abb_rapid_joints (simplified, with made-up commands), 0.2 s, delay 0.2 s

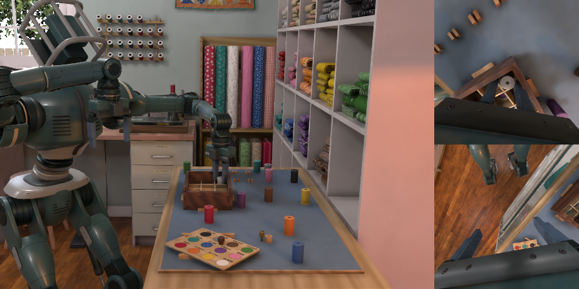R joints 114 24 -86 109 -65 96 -93, 350 -39 267, 0 0 -100, 0 100 0, 110. L joints 73 79 -79 107 -95 86 116, 400 403 66, 0 0 -100, 100 -5 0, 33. Torso joints 322. Base. Camera 1464 -849 560, -64 74 -22, 75 66 1
T_ROB_R: MoveAbsJ [113.9,23.7,-85.8,108.5,-64.8,95.7,-93.0], v10, fine, tool0;
T_ROB_R: g_MoveTo 110.0;
T_ROB_L: MoveAbsJ [73.1,78.7,-78.9,107.3,-94.5,85.8,115.9], v10, fine, tool0;
T_ROB_L: g_MoveTo 33.4;
Set_torso [322.1];
Set_base [0.0,0.0,0.0];

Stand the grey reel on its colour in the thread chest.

T_ROB_L: MoveAbsJ [74.6,78.7,-77.6,107.5,-93.5,88.3,115.9], v30, fine, tool0;
Set_base [0.2,-0.1,0.0];
